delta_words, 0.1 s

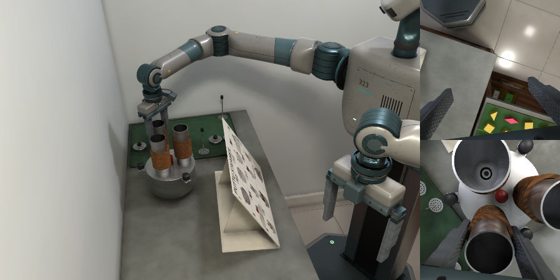R -239 836 1216, 0 100 0, -58 0 -82, 68. L 270 651 555, 0 100 0, 58 0 -82, 128. Base. Camera 1050, -3 58 82, 100 5 0

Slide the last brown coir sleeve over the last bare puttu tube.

R away 1 tipaway 0 open 13 L right 0 tipaway 0 B500500500
